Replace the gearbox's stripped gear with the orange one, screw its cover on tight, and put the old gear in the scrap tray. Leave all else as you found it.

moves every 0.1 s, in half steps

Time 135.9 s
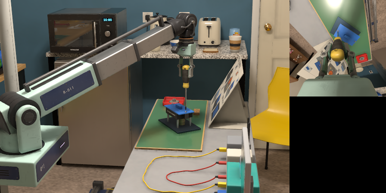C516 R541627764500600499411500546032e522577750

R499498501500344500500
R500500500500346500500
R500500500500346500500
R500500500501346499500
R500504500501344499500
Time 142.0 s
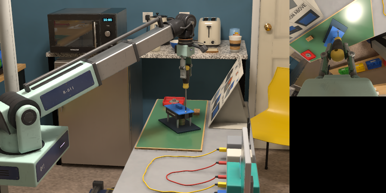C516 R541627764501600501443501418032e522577749

R500520500500450500500
R500514500500528500500
R500508500500592500500
R501506501500634500500
R501506501500652500500
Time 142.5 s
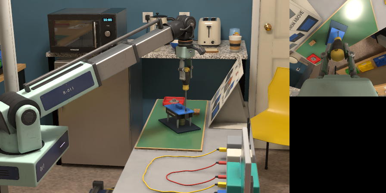C516 R541629764502600500423501436032e521579750

R501506501500656500500
R501506501500658500500
R501506501500658500500
R501506501500658500500
R500506500500658500500
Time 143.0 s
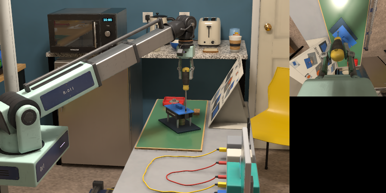C516 R541629764501600499405501530032e522579751

R500506500501656499500
R501506499501658499500
R501506499503658500500
R503506500501658501500
R501506501500658500500
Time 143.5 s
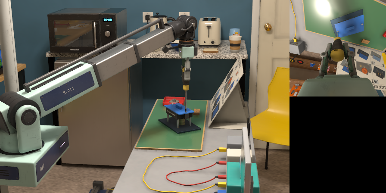C516 R541629764499600499484501599032e523579750

R501506501500658500500
R500506500501658499500
R500506500501656499500
R500506500501656499500
R501506501500658500500
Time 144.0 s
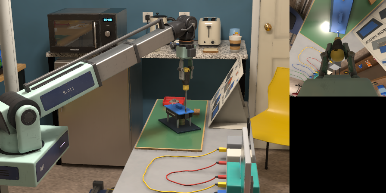C516 R541629764499600500587501549032e523579749

R501506501500658500500
R500506500500658500500
R500506500500650500500
R500506500500608500500
R500506500500560500500
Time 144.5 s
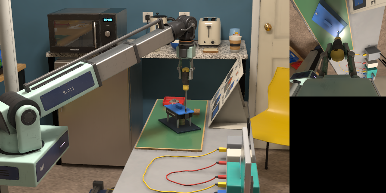C516 R541629764500600501589501455032e522579749

hold
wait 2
R501506499500502500500
R501502499
R501492499
R500486500500476500500
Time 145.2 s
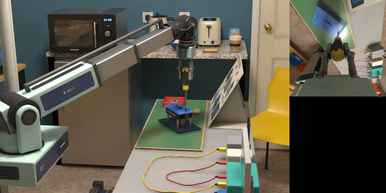C516 R541629764500600501587501450032e522579749

R500482500499428499500
R500486500500382500500
R501494501500356500500
R503498500500348500500
R500500500500346500500
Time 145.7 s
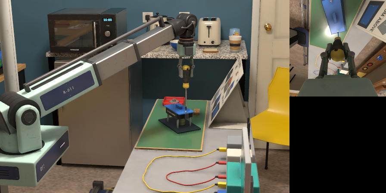C516 R541627764499600501594500533032e523577749

R500500500500346500500
R500500500500344500500
R501498501500344500500
R500500500500344500500
R500500500500346500500
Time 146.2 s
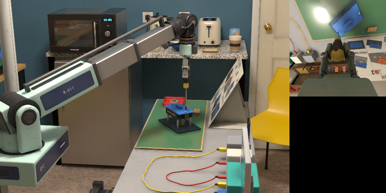C516 R541627764499600500512500599032e523577750

R500500500500346500500
R500500500500346500500
R499500501500344500500
R499500501500344500500
R499498501499344499500
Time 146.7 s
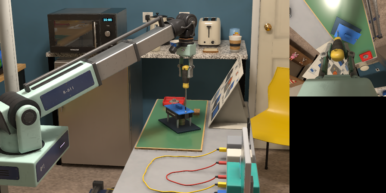C516 R541627764500600499417500555032e522577750

R500498500499344499500
R500498500500344500500
R500500500500346500500
R500500500500346500500
R500502500500346500500
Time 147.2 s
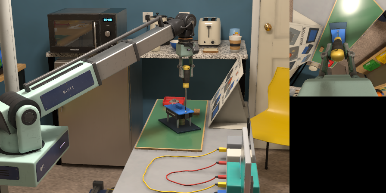C516 R541627764501600499413501450032e522577750

R500506500500344500500
R500514500500370500500
R499520499500418500500
R499518499500490500500
R500510500500562500500
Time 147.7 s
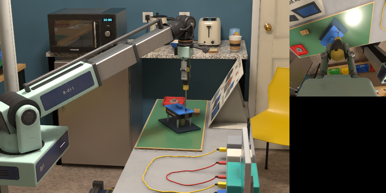C516 R541629764502600500459501409032e521579750

R500508500500614500500
R501508501500642500500
R501506501500652500500
R501506501501654501500
R501506501501656501500
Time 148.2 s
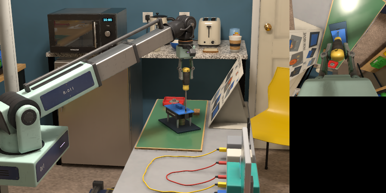C516 R541629764501600499401501484032e522579750

R501506501500656500500
R501506501500656500500
R501506501500654500500
R500506500501654499500
R500506500501654499500
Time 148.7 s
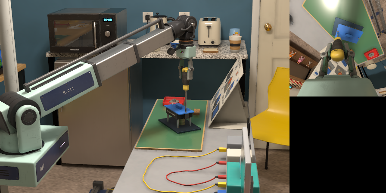C516 R541629764500600498440501580032e522579751

R500506500501628499500
R503506500501582501500
hold
hold
R501506501501504499500
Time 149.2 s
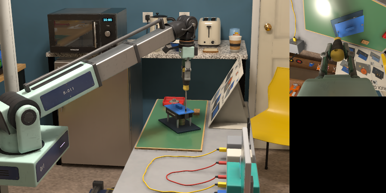C516 R541629764499600499482501598032e523579750

hold
hold
R501504501500490500500
R501500501500478500500
R500484503501472499500
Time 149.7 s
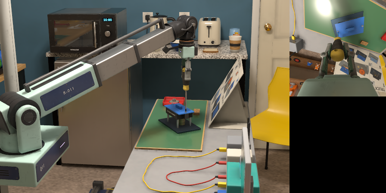C516 R541629764499600499476501597032e523579750

R499466504501466499500
R493450516501434499500
R487448529500396500500
R480454545500366500500
R475464556500356500500
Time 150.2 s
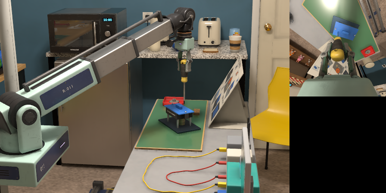C516 R539620769500600499424500565032e521572754

R472474562500352500500
R471482566500352500500
R470490567500350500500
R468496569500352500500
R468504569500352500500
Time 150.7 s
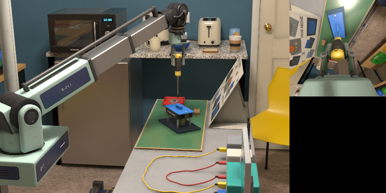C516 R533618783501600500406500465032e516568766

R470512567500352500500
R474524560501354499500
R478534550501362499500
R484540532500396500500
R489536517500436500500
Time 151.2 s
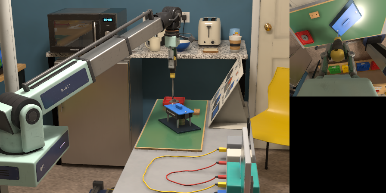C516 R528623794501600500473501404032e511573776

R497524506500470500500
hold
hold
hold
hold
R499504499500528500500
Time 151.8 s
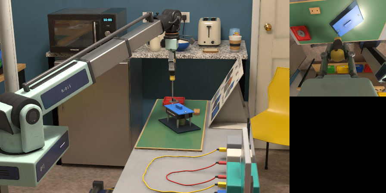C516 R528626794501600501481501402032e511576776

R499508499500556500500
R499512499501580499500
R500514500501582499500
R500516500500560500500
R500516500500540500500
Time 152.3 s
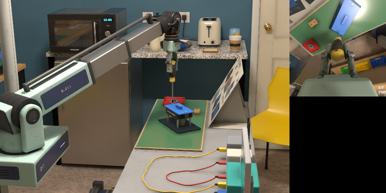C516 R528628794502600501442502418032e510578776

R500512500500558500500
R500510500500598500500
R501510501500632500500
R501508501500648500500
R501508501500652500500
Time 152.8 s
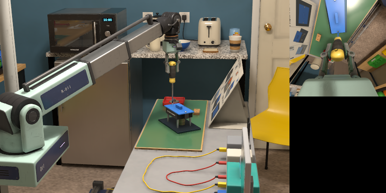C516 R528629794502600500406502466032e510578777

R501508501500652500500
R503508500500652500500
R503508500500652500500
R501508499500654500500
R501508499500654500500
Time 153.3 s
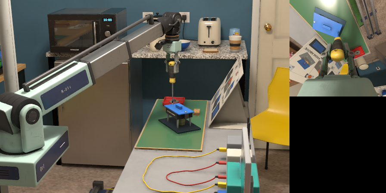C516 R528629794500600498434501575032e511578778

R501508499500654500500
R501508499500654500500
R501508499500652500500
R500508500500652500500
R500508500500652500500
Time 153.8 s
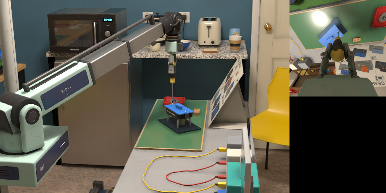C516 R528629794499600500537501593032e512578777

R500508500500654500500
R500508500500654500500
R500508500500654500500
R500508500500654500500
R500508500500644500500
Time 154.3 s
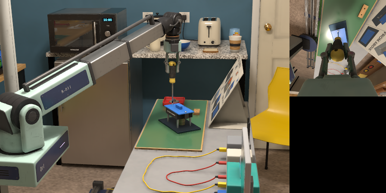C516 R528629794499600501600501509032e512578776

R500508500500604500500
hold
R500508500500520500500
hold
hold
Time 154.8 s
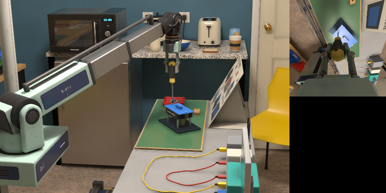C516 R528629794500600502593501464032e511579776

hold
R501496501
R501488501499492501500
R501482501499450501500
R500482500500402500500
R500490500500364500500
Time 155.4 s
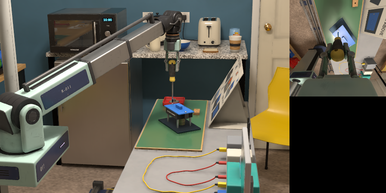C516 R528627794499600501597501477032e512576776

R500496500500350500500
R500498500500346500500
R500500500500346500500
R501500499500346500500
R501500501500346500500
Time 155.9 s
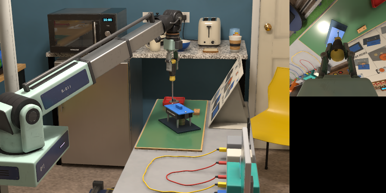C516 R528626794499600500568501574032e512576777

R501500501500346500500
R500500500500344500500
R500500500500344500500
R500500500500344500500
R500498500500346500500
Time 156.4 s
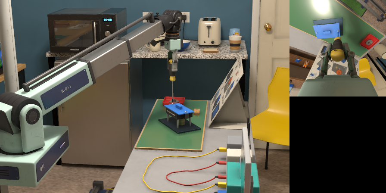C516 R528626794500600499454501589032e512576777

R500500500499346499500
R500498500499346499500
R499500501499344499500
R499500501500344500500
R500500500500344500500
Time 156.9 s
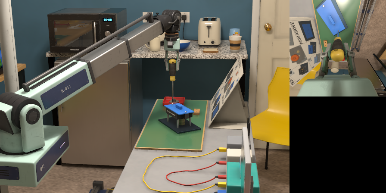C516 R528626794502600499400502498032e511576777

R500500500500346500500
R500500500500346500500
R499504499500344500500
R499510499500352500500
R499516499500394500500
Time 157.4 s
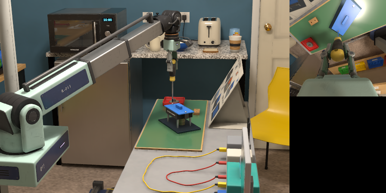C516 R528627794501600501456501410032e511577776

R500518500500450500500
R500514500500528500500
R500508500500592500500
R501508501500634500500
R501506501500652500500
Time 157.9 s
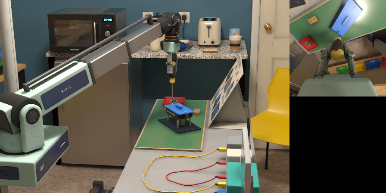C516 R528629794502600501443502418032e511578776

R501506501500656500500
R501506501500658500500
R501506501500658500500
R501506501500658500500
R500506500500656500500
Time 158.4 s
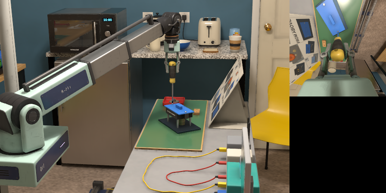C516 R528629794501600499401501515032e511578777

R500506500500656500500
R500506500500656500500
R501506499500658500500
R501506499500658500500
R501506499500658500500
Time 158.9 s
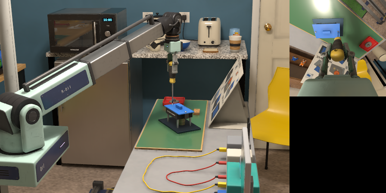C516 R528629794500600499469501595032e512578777

R500506500500658500500
R500506500500658500500
R500506500500658500500
R500506500500656500500
R500506500500656500500
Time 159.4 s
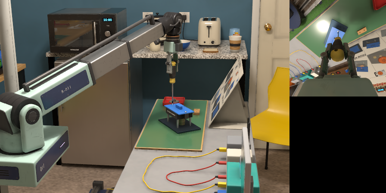C516 R528629794499600500572501570032e512579777

R500506500500658500500
R500506500500658500500
R500506500500650500500
R500506500500608500500
R500506500500560500500
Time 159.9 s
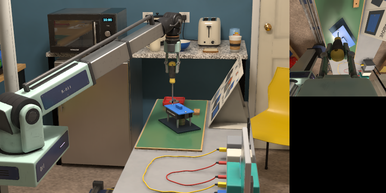C516 R528629794499600501596501473032e512579776

hold
hold
hold
hold
R501496501
R501488501500494500500
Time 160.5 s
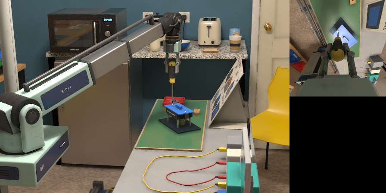C516 R528629794499600501593501464032e512579776

R501484501500452500500
R500482500500404500500
R499490499500366500500
R500496500500350500500
R500500500500346500500
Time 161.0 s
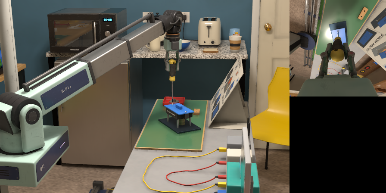C516 R528627794499600501593501537032e512576776

R500500500500344500500
R500500500500346500500
R500500500500346500500
R500500500500346500500
R500500500500344500500
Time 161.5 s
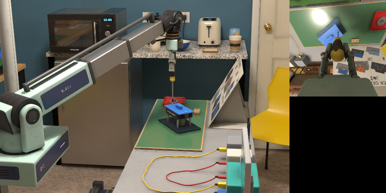C516 R528627794499600499508501600032e512576777

R500498500500344500500
R500498500500344500500
R501498501500344500500
R501500501500344500500
R500500500500346500500
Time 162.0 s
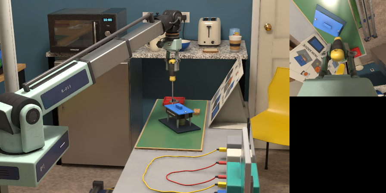C516 R528626794500600499414501551032e512576777

R500500500500346500500
R499500499500346500500
R500500500500344500500
R500500500501344499500
R500500500501344499500
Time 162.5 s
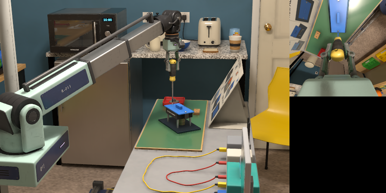C516 R528627794501600500416501446032e511576777

R499504499500346500500
R499510499500354500500
R500516500500394500500
R500518500500450500500
R500514500500528500500
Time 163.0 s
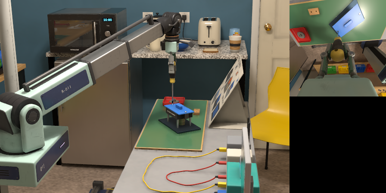C516 R528629794501600501477501403032e511578776

R500508500500592500500
R501508501500634500500
R501506501500650500500
R501506501500656500500
R501506501500658500500
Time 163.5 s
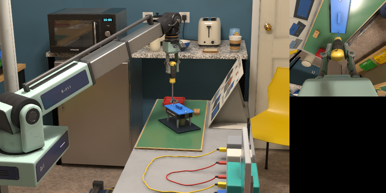C516 R528629794502600500408501460032e511579777

R501506501500658500500
R500506500500658500500
R500506500500658500500
R500506500500658500500
R501506501500656500500
